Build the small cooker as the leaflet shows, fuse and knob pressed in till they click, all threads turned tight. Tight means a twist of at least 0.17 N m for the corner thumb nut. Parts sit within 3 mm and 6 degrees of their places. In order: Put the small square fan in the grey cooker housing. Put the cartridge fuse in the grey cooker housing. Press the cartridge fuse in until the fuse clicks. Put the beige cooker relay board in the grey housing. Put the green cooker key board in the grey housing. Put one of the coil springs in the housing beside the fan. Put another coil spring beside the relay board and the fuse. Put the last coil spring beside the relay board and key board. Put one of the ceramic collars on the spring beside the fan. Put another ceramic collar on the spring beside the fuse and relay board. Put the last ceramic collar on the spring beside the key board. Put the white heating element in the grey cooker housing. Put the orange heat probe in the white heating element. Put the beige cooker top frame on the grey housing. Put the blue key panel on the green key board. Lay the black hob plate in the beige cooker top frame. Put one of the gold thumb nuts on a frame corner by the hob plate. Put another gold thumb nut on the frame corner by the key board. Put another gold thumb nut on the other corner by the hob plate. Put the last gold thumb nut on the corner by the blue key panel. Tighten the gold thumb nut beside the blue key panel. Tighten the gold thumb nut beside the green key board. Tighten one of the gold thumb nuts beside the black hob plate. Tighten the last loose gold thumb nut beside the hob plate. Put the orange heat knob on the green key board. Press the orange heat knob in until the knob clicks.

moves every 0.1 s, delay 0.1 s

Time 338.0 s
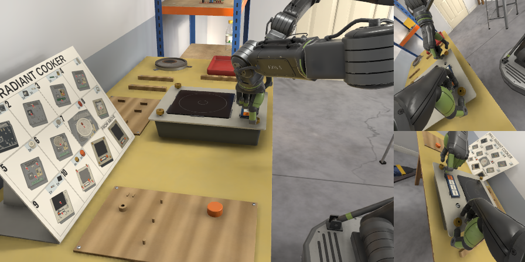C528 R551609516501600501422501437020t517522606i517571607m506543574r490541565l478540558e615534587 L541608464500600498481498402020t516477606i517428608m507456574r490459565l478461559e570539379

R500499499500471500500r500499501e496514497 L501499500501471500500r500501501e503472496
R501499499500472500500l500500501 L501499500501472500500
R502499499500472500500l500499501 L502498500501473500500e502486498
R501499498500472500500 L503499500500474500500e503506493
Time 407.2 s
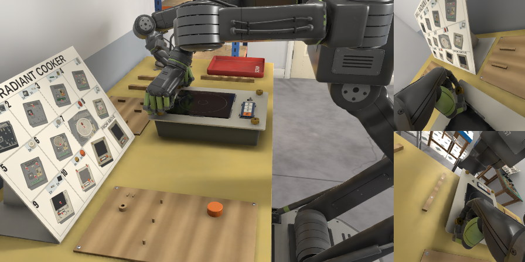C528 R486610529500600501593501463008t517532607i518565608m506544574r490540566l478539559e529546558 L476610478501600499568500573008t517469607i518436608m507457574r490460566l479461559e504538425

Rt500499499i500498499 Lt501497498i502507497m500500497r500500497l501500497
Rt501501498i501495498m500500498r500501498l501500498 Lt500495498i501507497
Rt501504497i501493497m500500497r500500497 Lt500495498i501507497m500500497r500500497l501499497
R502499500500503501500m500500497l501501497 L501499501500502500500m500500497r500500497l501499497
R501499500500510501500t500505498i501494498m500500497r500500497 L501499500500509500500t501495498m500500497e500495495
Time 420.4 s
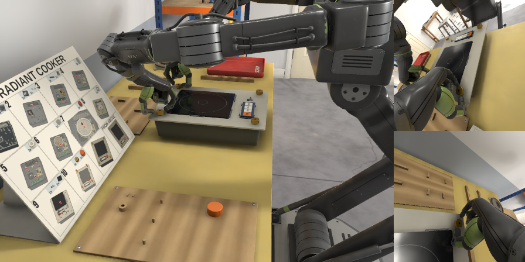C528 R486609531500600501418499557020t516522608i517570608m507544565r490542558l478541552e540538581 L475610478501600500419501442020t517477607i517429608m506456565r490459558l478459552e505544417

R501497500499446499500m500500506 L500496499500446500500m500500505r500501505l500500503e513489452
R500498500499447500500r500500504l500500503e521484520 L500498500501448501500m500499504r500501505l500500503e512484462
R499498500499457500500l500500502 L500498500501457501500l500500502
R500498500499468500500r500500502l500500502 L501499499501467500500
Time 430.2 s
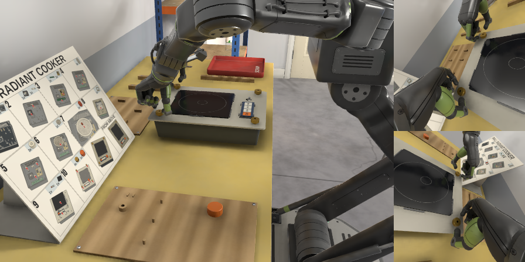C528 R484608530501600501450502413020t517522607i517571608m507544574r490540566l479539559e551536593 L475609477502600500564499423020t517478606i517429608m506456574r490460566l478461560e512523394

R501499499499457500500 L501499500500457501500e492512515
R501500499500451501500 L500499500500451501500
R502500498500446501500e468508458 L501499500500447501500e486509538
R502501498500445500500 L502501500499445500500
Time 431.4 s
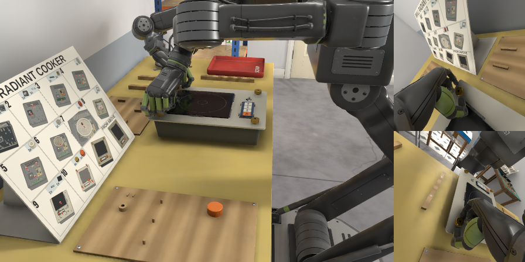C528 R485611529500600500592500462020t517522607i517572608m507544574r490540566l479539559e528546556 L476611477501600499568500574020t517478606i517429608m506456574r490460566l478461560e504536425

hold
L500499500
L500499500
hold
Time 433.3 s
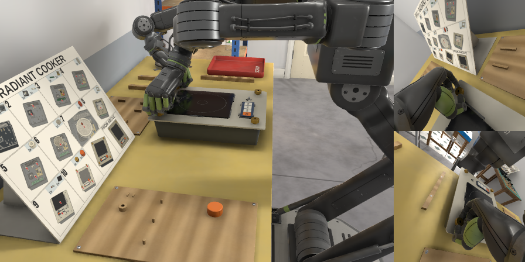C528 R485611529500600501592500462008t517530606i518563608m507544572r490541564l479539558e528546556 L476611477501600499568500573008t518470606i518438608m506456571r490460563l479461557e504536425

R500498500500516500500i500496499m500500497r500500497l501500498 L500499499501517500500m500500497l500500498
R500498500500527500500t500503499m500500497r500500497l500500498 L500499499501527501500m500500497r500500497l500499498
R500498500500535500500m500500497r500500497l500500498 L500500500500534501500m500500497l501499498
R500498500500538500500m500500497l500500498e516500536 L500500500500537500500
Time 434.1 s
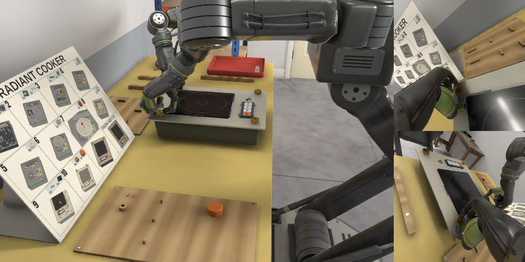C528 R484610529500600501536501407007t517531606i518562608m507544565r491541559l479540553e538546577 L475611477501600499600499502008t519470606i518438608m506456565r490459558l479459553e506531407

R501500501500538500500m500500501e522494529 L501500499500538500500
R501500501500538500500 L500499499500538500500e508490483
R501500501500537500500 L501499500501537499500
R501499501500533501500 L501499501501532499500
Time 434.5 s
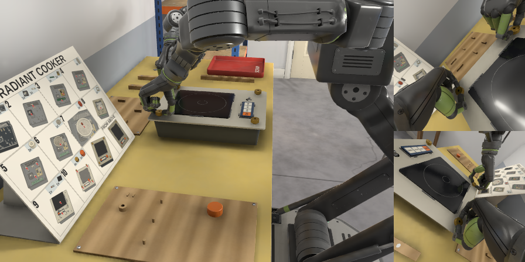C528 R484610529501600501481501402007t517531606i518563608m507545566r490541559l479541553e548543589 L475611477501600499585499448008t519469606i518438608m506456564r490458557l478459552e510528396

R502500500500528501500i501496498m500500499r500501499 L501499500501527500500
R503500499500525500500e502478503 L501498500501525500500e500491504
R503500499500522500500 L500498500500522501500e499493506
R502500499500520500500 L500499500500520501500e499507500
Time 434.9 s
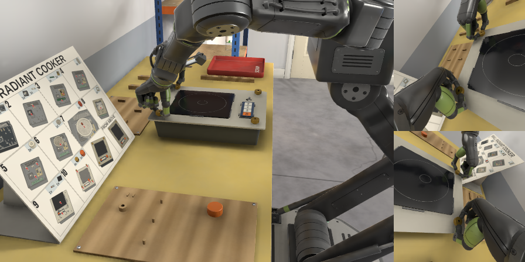C528 R484611530500600501441501419007t516531606i518562607m507545565r490542558l479541553e552535594 L475611477502600500556499417008t519469606i518438608m506456564r490458557l478459552e511522396

R502500500500519500500e499492499 L501499501500519501500e501525490
R501500500501518500500e501502501 L502499501501519500500t498499500i501505498
R501500500501512500500 L503499500500512500500t498499499e501522493
L503499500500505500500i501505497
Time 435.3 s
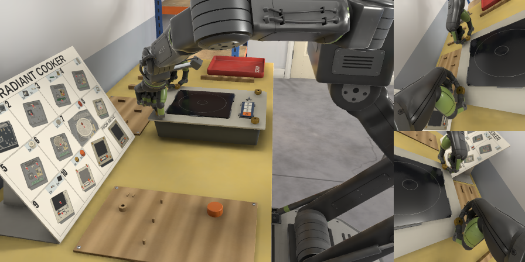C528 R484611530500600501421501439007t517531606i518562607m507545565r490542558l479541552e552531594 L474611477500600500530500405008t518469606i518438608m506456564r490458557l478459552e511529393

hold
Li501506497r500499500
Ri500497499 Li501504498
Rt501501500i500499500 Lt500499500i500501500r500500499
Rt500499500i500501500 Lt500501500i500499500r500501500
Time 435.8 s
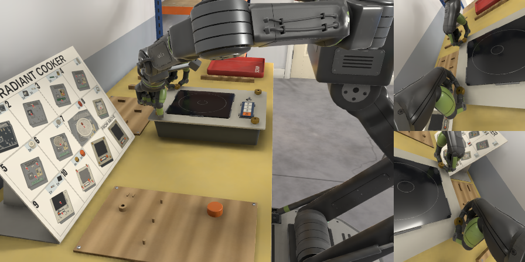C528 R484611530500600501419501442007t517531606i518563607m507545565r490542558l479541552e552531594 L475611477501600500526500404008t517469606i518437608m506456564r490458557l478459552e511532392

Rt500496501i500503500 Lt500504501i500497500
Rt500494500i500505500 Lt499506500i499495499
Rt500493501i499507500m500499504r500498503l500500502 Lt500507500i499493499m500501504r500501502l500501503
Rt500496500i499505500m500500506r500499505 Lt500503500m500501507r500501506l500501504
Ri499502500m500499507l500499505 Li499497500m500501507l500501503
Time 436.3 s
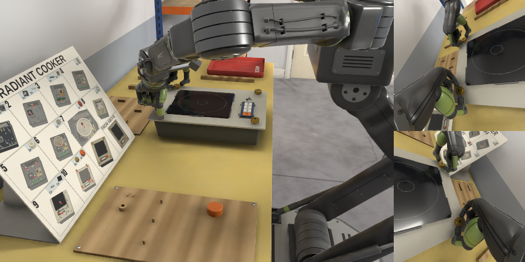C528 R484611530500600501418501442017t516524607i518569608m507544567r490541559l478541553e552531594 L475611477501600500526500403018t517476606i517431607m506456566r490459559l478460554e511532392

Rm500500505r500500504 Lm500500506
Rm500500503r500500502l501499504 Li500501500r500500502l501500502
Rm500500502r500500502 Lr500500502
R501498499r500500502 L503499500r500500502
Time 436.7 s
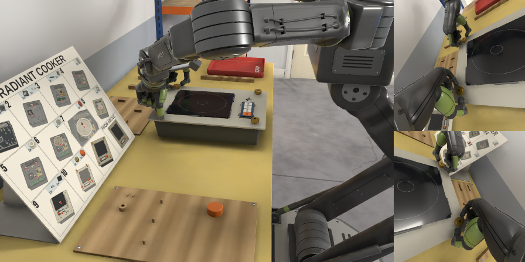C528 R484611530500600501418501442018t517524607i517570607m507544573r490541564l479539558e552531594 L475611477501600500526500403018t517476607i517430608m506457574r490460564l478460557e511532392

R502498499500500501500l500500501 L504499500r500500502l500500502
R502498499r500499501
hold
hold
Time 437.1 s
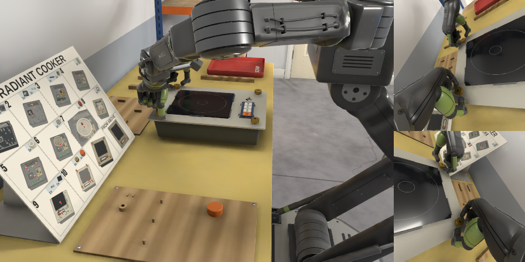C528 R485610530499600501418500442018t517524606i517570607m507543574r490540566l478539560e552531594 L475611477501600500526500403018t517476607i517430608m506457574r490460566l478460559e512532392

Rt501505500i501495500 Lt501495500i501505500l501501501
hold
Ri501495500 Li500505500
Rt500502500i500495500 Li500505500
Ri500495500 Lt500499500i501505500
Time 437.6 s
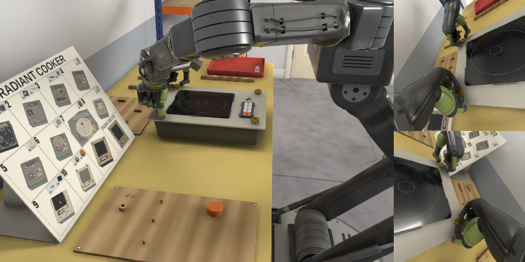C528 R485610530499600501418500442011t517528607i518565608m507543574r490540566l478539560e552531594 L475611477501600500526500404010t518471607i517435608m506457574r490460566l479461560e512532392

Rt500502500i500498500 Lt500498500i500499500
Rt500503500i500501500 Lt500497500i500499500
Rt500501500i500499500 Lt500497498i501505498
Rt501508496i502490495m500500499r500500499l500500499 L501499500500500501500t501488494i503515493m500500498r500500497l500500498
Rt502517491i504481490m500500497r500500497l501500497 L501499500t502480489i504522487m500500497
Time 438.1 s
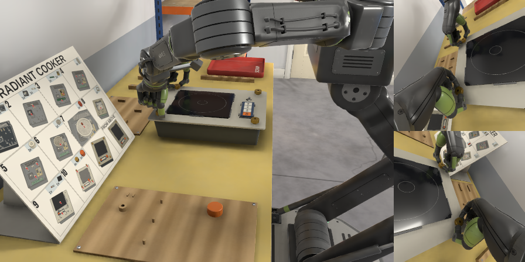C528 R485610530499600501418500442008t517530607i518563608m507543574r490540566l478539559e552531594 L475611477500600500526500404008t518469606i518436608m506457574r490460566l479461560e512532392

R501499500500501500500t503523486i505476484 L502499499499502500500t503478487i505523484m500500497r500500497l501500497
R502499500500509500500m500500497r500500497 L502499500499509500500t503477486i504524484m500500497r500500497l501499497
R503500500500518500500t503524486i505476484m500500497r500500497l501500498 L501499500500517500500m500500497r500500497
R503500500500522500500m500500497l501500498 L501499500501522500500m500500497r500500497l500500498
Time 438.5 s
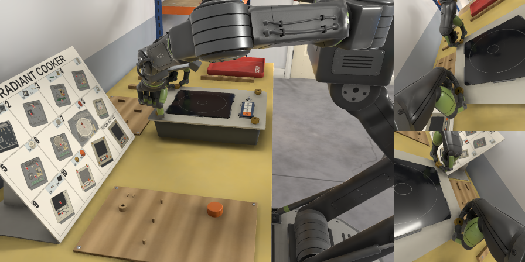C528 R484610530499600501414500450006t518531606i518562608m507543570r490540563l479539557e552531594 L475611477500600499517499402006t519468606i518437608m506457570r490460562l479461556e511533392

R502500500500523500500m500500497r500500497l500500498 L501499500500523500500t501477486m500500497r500500497l500500498
R502501500500523500500i505475483m500500497r500500497l500500498 L502499500500523500500e495512512
R502501500500523500500 L502499501500523500500m500500497r500499497l500499498
R502501500500523500500m500500497r500501497l500501498 L502500501500523500500
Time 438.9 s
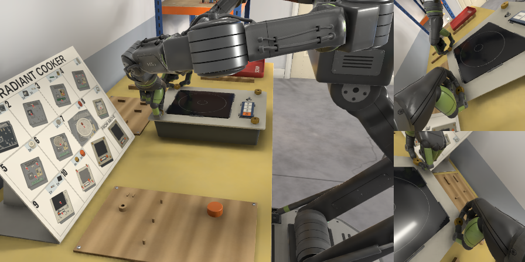C528 R485610530499600501402499481006t517531607i518562609m507544567r490540559l479539554e552536594 L475611477500600500484500401006t522467606i518437609m507456566r490460559l479460554e510540395

R502501500500523500500 L502500500500523500500
R502502500501523499500 L502500500499523500500t498478486i506524482m500499498r500499499l500499498
R502502501501524499500m500501498r500501499l500501499 L502500500499523500500
R502502501500524499500e487504485 L502499500500523500500e492502525
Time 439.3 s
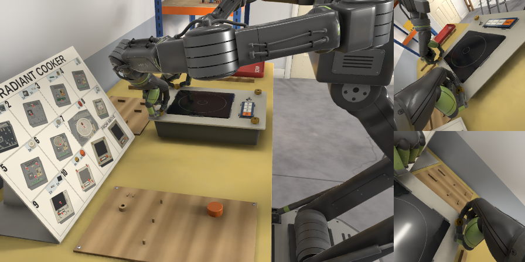C528 R485610530499600501401499513007t514531607i518562609m507544564r490541557l479540552e548539590 L475611478500600500453500412006t522467607i518437609m507456564r490459557l478459552e508544402

R502502501500524500500 L502499500500523500500m500499499r499499499l500499499
R502502501501523500500t508524485r499501499l500501499 L502499500499523500500
R502502501501524499500 L502499499499524500500
R502502501500524499500 L502499499500524500500
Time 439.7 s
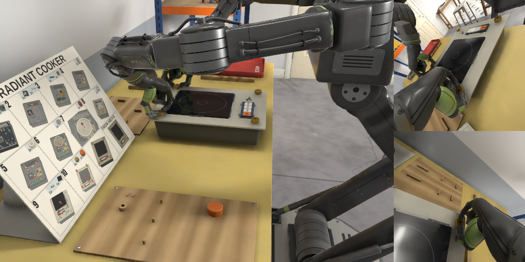C528 R485610530499600501411499546007t512532607i518562609m507545563r490542556l478542551e543541584 L475611478501600500427501432007t523467607i518437609m506455563r490458556l478458551e506545412

R501502500500523500500e488506482 L502499499500524500500
R501502500501524500500 L502499498499524500500t494478486i506525481r500499500
R501503500501524499500 L502499498499524500500
R501503500500524499500t512524485i505477483r500501500 L501499497499524500500
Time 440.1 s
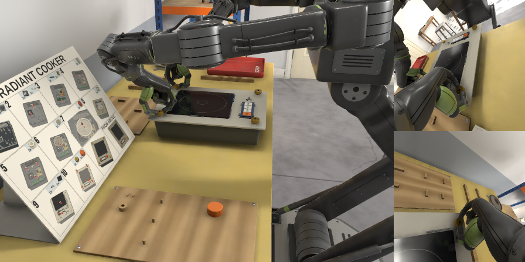C528 R485610530499600501431499573006t511532607i519561609m507545563r490542556l478542551e538543577 L475611478501600501408501460006t525467607i518437609m506455563r490457556l478458551e504546423

R502503500500522499500 L501499498499522500500
R502503500501514499500 L500499498499514500500
R501503500501506499500
hold
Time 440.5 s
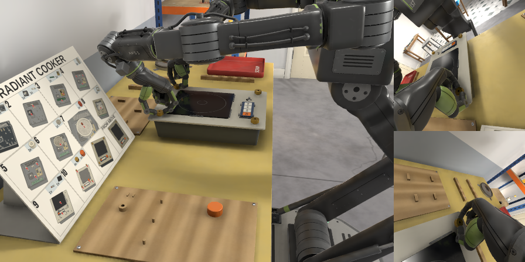C528 R485610530500600502450499587006t510532607i519561609m507545563r490543556l478542551e535546572 L476611478502600500401502484006t524467607i518438609m506455563r490457556l478458551e505546432

L500500500500500501500t494478485
Rt514524484 L500500500
hold
Rt512519489i503482488 Lt497483490i504520486
Rt504507497i501493497 Lt498494497i502508496
Rt500499500i500501500 Lt500501500i500499500
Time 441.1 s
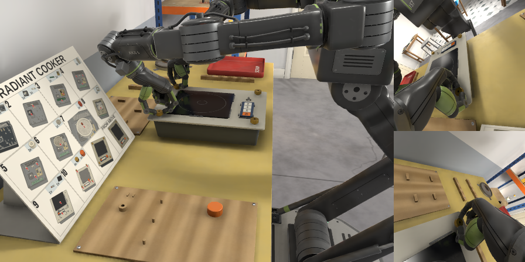C528 R485610530500600502451498587006t510532607i519561608m507545563r490543556l478542551e535546571 L475611478501600500401502484006t523467607i518438609m506455563r490457556l478458551e505546432

Rt499496500i499503500 Lt500504500i499497500
R501501500500500499500t499494501i499505500e499498499 L500498500t500506501i499494500
R501489500t502487501i498513499m500499505r500500503l501498503e499491501 L501487500t496513501i498488499m500501505r500502503l501502504e499490498
R502476499500501500500t505491501i498509499m500498507r500499504l500499503e499485502 L502475500t495509501m500502507r500503504l500501503
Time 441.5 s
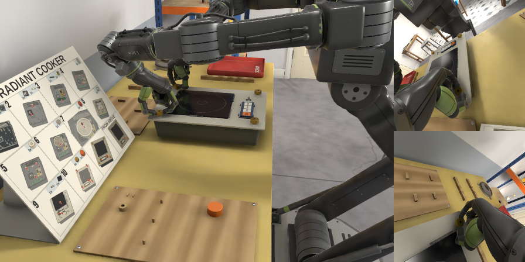C528 R485611530500600502451499587011t509528607i518564608m507545563r490543556l478542551e535546571 L475611478501600500401501484011t524471607i518435609m506455563r490457556l478458550e505546432

R502471500t506496499m500498508r500498507l501498506 L502472499t494505499i499495499m500501508r500502506l501502506
R502475500m499500506r500499504l500499503e500484502 L502476499i500501500m500500506l500501503
R501486500t503501499m499501504r500501504l501498503e500489501 L501485499m500500505l500500502
Ri500499500m500501503r500500502l501499503e499496498 Lt499500499r500500502l500500502
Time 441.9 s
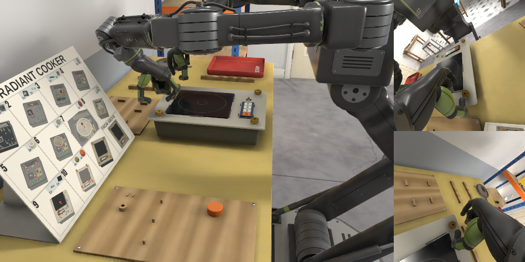C528 R485601530500600502452499588022t515521607i517573608m507542571r490541562l478540556e535540572 L475601478501600500401501484023t518479607i516426608m506456571r490460562l478460556e504540430

R501500499r500500502 Lr500500502
Lr500500502
Rr500499501 Lr500500502l501500502
Rr500499501 Lr500500502
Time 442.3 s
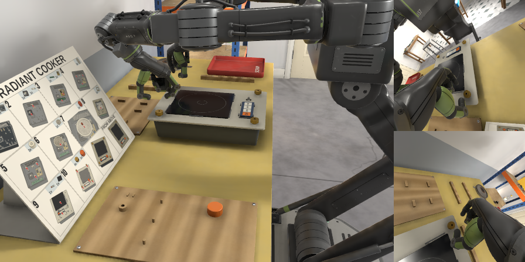C528 R485600530500600502452499588022t517521607i517572607m506543574r490541565l479539559e534538572 L475600478501600500401501484022t517479606i517428608m506456574r490460564l478460558e504539430

Rl500500501 L502498500
Rr500500501 L503498500l500501501
hold
hold
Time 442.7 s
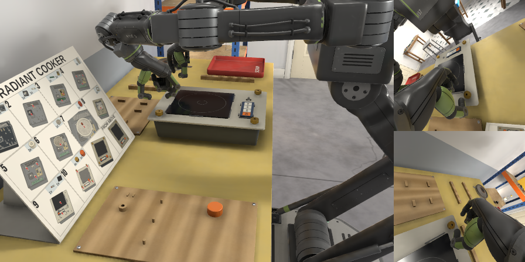C528 R485600530500600502452499588022t517521607i517572607m507543574r490540566l479539560e534538572 L475599478501600500401501484022t517479606i517428608m506456574r490460566l479461560e504539429

hold
Lt500500501i500499502
Lt501505509i499492510
Lt501516516i498480516
Lt502527515i499474513
Lt498528508i500480506
Lt499517502i501487500
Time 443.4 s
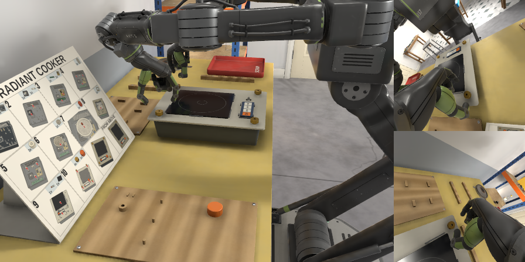C528 R485600530500600502452499588022t517521607i517572607m507543574r490541566l479539560e534538572 L475599478501600500401501484047t518494622i514407624m506456574r490460566l478461560e504539429

Lt497508499
hold
hold
R503492503500497500500 L502494497t500485501i500511501
